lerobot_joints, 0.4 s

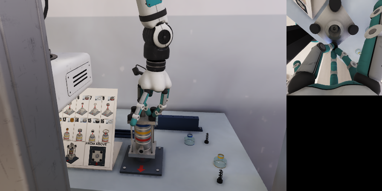R joints 44 29 133 14 19 41, 339 -243 224, 6 5 -100, -13 -99 -6, 6, tips 0 -14 148, 113 -36 129, 7 6 146, -7 6 146, -113 -37 129. Torso joints 936. Base. Camera -326 -287 520, 94 11 -34, 11 -99 -1
{"j1.pos": 44.0, "j2.pos": 28.5, "j3.pos": 132.9, "j4.pos": 13.9, "j5.pos": 18.6, "j6.pos": 40.7, "grip.pos": 4, "thumb_x.pos": 0.0, "thumb_y.pos": -13.9, "thumb_z.pos": 148.2, "index_x.pos": 112.5, "index_y.pos": -36.5, "index_z.pos": 129.4, "middle_x.pos": 6.6, "middle_y.pos": 6.5, "middle_z.pos": 145.6, "ring_x.pos": -6.6, "ring_y.pos": 6.5, "ring_z.pos": 145.9, "little_x.pos": -112.8, "little_y.pos": -36.9, "little_z.pos": 129.1, "t1.pos": 936.3, "forward.pos": 0.0, "left.pos": 0.0, "turn_left.pos": 0.0}

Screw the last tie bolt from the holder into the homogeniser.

{"j1.pos": 43.6, "j2.pos": 30.2, "j3.pos": 132.3, "j4.pos": 14.3, "j5.pos": 18.0, "j6.pos": 90.9, "grip.pos": 0, "thumb_x.pos": 0.0, "thumb_y.pos": -5.8, "thumb_z.pos": 144.2, "index_x.pos": 113.2, "index_y.pos": -36.8, "index_z.pos": 128.7, "middle_x.pos": 6.3, "middle_y.pos": 9.4, "middle_z.pos": 147.3, "ring_x.pos": -6.0, "ring_y.pos": 5.4, "ring_z.pos": 146.8, "little_x.pos": -112.6, "little_y.pos": -37.1, "little_z.pos": 129.1, "t1.pos": 935.3, "forward.pos": 0.0, "left.pos": 0.1, "turn_left.pos": 0.0}
